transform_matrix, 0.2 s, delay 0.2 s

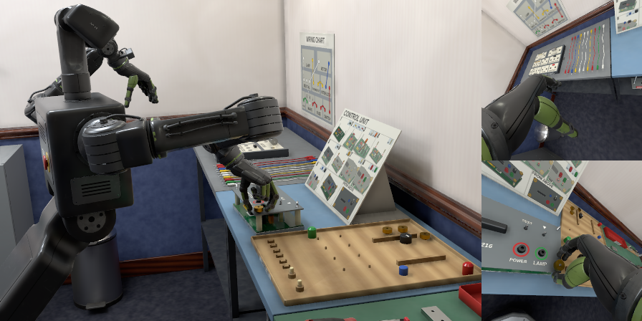R 452 -62 84, 0 -1 -100, 85 -53 1, 33, tips 15 22 124, 24 71 125, 7 71 125, -10 40 66, -22 39 59. L 300 501 321, -1 0 -100, -94 -35 1, 96, tips 15 12 123, 21 -106 124, 4 -106 125, -13 -107 122, -28 -104 102. Base. Camera -176 -1339 579, 40 88 -25, 90 -42 -5
right matrix: 0.528 0.850 0.004 0.452 0.849 -0.528 -0.011 -0.062 -0.008 0.009 -1.000 0.084; gripper: 0.033; thumb: 0.015 0.022 0.124; index: 0.024 0.071 0.125; middle: 0.007 0.071 0.125; ring: -0.010 0.040 0.066; little: -0.022 0.039 0.059
left matrix: 0.346 -0.938 -0.006 0.300 -0.938 -0.346 -0.004 0.501 0.001 0.007 -1.000 0.321; gripper: 0.096; thumb: 0.015 0.012 0.123; index: 0.021 -0.106 0.124; middle: 0.004 -0.106 0.125; ring: -0.013 -0.107 0.122; little: -0.028 -0.104 0.102
base: 0.000 0.000 0.000

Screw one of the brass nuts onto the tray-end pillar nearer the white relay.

right matrix: -0.314 0.950 0.008 0.450 0.949 0.314 -0.010 -0.062 -0.012 0.005 -1.000 0.084; gripper: 0.034; thumb: 0.016 0.022 0.124; index: 0.024 0.072 0.125; middle: 0.007 0.070 0.125; little: -0.021 0.039 0.059
left matrix: 0.346 -0.938 -0.004 0.300 -0.938 -0.346 -0.003 0.501 0.001 0.005 -1.000 0.321
